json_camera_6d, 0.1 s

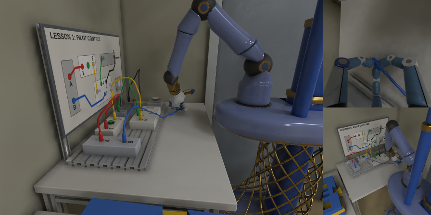R 111 9 1069, 26 63 73, -38 77 -52, 13, tips 0 -17 131, 13 5 132, -12 5 132. Base. Camera 378, -1 -95 -32
{"arm": {"position": [0.111, 0.009, 1.069], "rotation": [0.887, 0.142, -0.439, -0.379, 0.767, -0.518], "gripper": 0.013, "thumb": [0.000, -0.017, 0.131], "index": [0.013, 0.005, 0.132], "middle": [-0.012, 0.005, 0.132]}, "base": [0.000, 0.000, 0.000]}

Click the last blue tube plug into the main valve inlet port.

{"arm": {"position": [0.111, -0.008, 1.063], "rotation": [0.887, 0.142, -0.440, -0.380, 0.767, -0.517], "gripper": 0.000, "thumb": [0.000, -0.015, 0.130], "index": [0.005, 0.003, 0.127], "middle": [-0.004, 0.003, 0.127]}, "base": [0.000, 0.000, 0.000]}
